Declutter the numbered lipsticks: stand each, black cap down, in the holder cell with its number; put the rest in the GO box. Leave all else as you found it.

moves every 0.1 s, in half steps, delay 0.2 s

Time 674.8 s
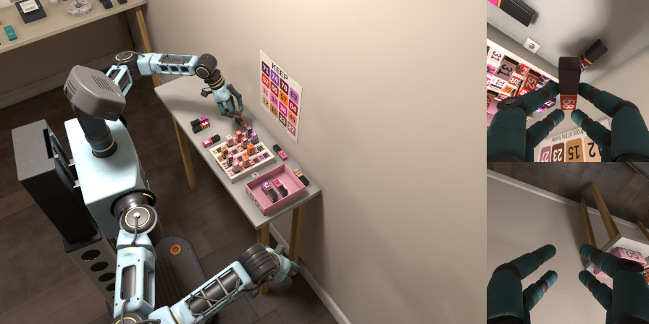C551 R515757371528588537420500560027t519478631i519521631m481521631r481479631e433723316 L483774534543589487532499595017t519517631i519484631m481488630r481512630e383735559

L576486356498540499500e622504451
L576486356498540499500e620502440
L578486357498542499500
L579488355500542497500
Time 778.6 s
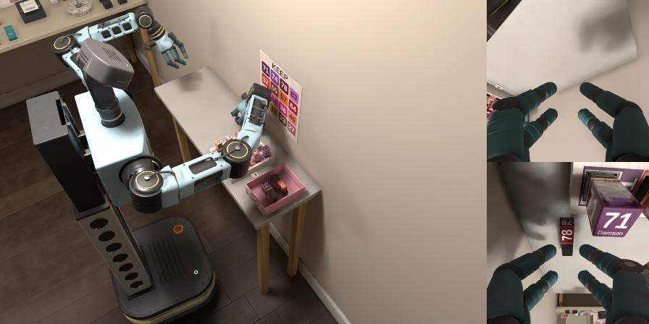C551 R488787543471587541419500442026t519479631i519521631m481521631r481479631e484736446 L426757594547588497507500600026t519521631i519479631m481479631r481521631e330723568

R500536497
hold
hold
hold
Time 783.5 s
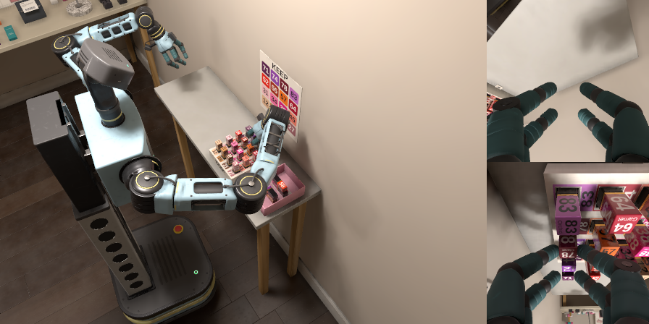C551 R502782511472587542416499446018t519483631i519518631m481516631r481483631e494735415 L426757594547588497507500600026t519521631i519479631m481479631r481521631e330723568

Ri500499500
Rt499500500i500499500
Rt500498500i500502500m500502500r500498500
Rt500496500i500503500m500504500r500497500
Ri500503500r500497500
Rm500504500
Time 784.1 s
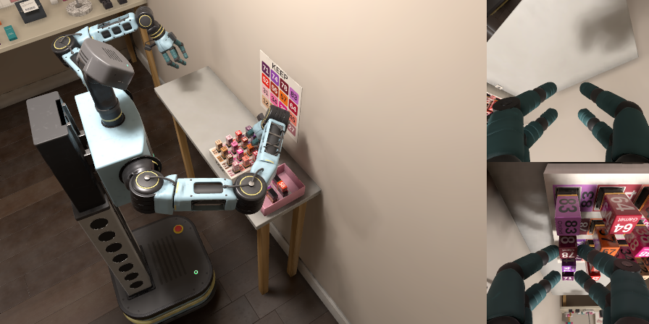C551 R502782511472587542416499446019t518483631i519518631m481516631r481483631e494735415 L426757594547588497507500600026t519521631i519479631m481479631r481521631e330723568

R500490497
R498474499r500499500
R498458499
R497450498
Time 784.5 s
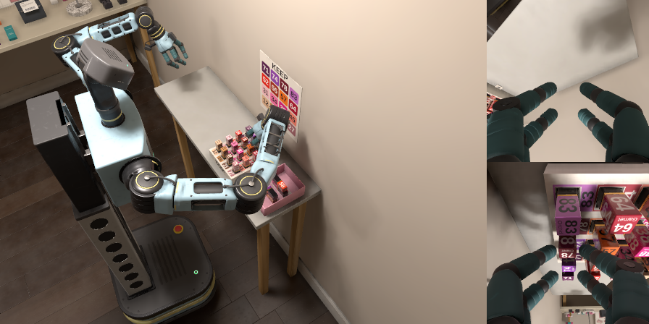C551 R502782511472587542416499446025t518479631i519521631m481520631r481480631e494735415 L426757594547588497507500600026t519521631i519479631m481479631r481521631e330723568

R498458496e503476500
R500474497
R500488497
hold
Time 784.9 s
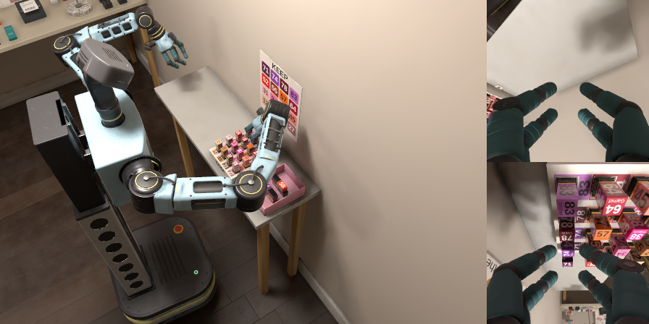C551 R502774511473587542416499446025t518479631i519521631m481521631r481479631e495732414 L426757594547588497507500600026t519521631i519479631m481479631r481521631e330723568

hold
hold
R504482483t500488500i500512500m500512500r500488500
R511464471t500476500i500524500m500524500r500476500
R517448458500500497500t500478500i500523500r500477500
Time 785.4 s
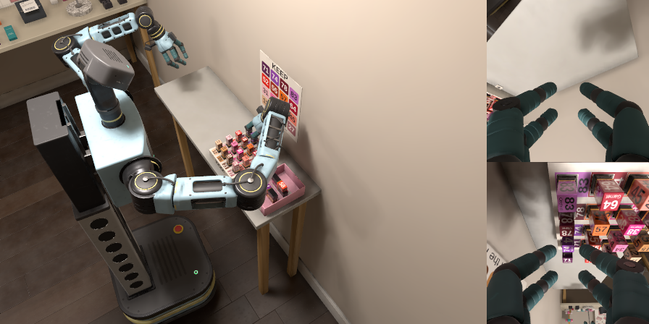C551 R502773511473587542416499446025t518479631i519521631m481521631r481479631e495730414 L426757594547588497507500600026t519521631i519479631m481479631r481521631e330723568

R519442455
R522438452
R520438451498500499500
R519438452r500499500
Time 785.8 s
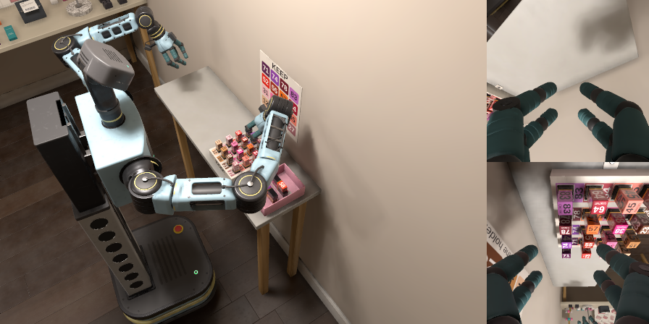C551 R505766505474587542416500446071t518456631i519543632m481543631r481457631e495728410 L426757594547588497507500600026t519521631i519479631m481479631r481521631e330723568

R519438452497500498500m500501500
R518444457e498470482
R515450461
R508468474
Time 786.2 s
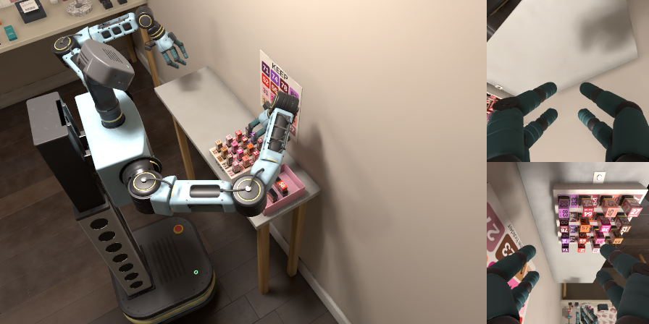C551 R508756497474588541416500446075t518455631i519546631m481545631r481455631e495724405 L426757594547588497507500600026t519521631i519479631m481479631r481521631e330723568

hold
hold
hold
hold
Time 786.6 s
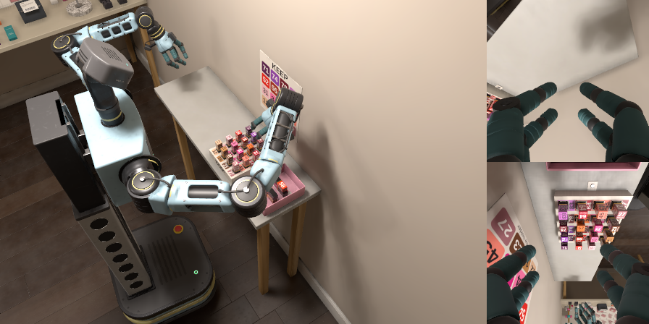C551 R510749493475588540416500446075t518455631i519546631m481545631r481455631e495720402 L426757594547588497507500600026t519521631i519479631m481479631r481521631e330722568

R500498497
hold
hold
hold
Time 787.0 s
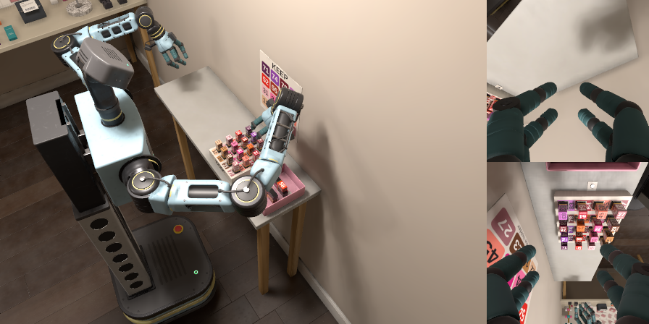C551 R510749493475588540416500446075t518455631i519546631m481545631r481455631e495720403 L426757594547588497507500600026t519521631i519479631m481479631r481521631e330722568

hold
hold
hold
hold
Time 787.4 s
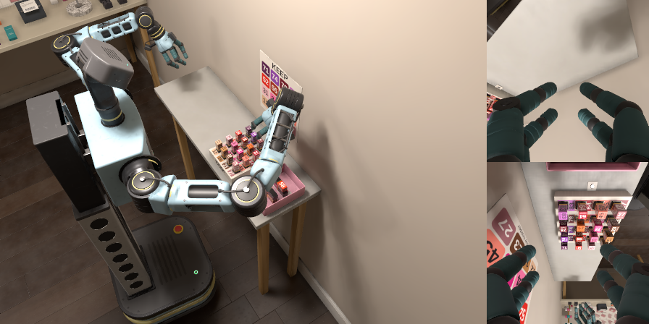C551 R510749493475588540416500446075t518455631i519546631m481545631r481455631e495720403 L426757594547588497507500600026t519521631i519479631m481479631r481521631e330722568

done
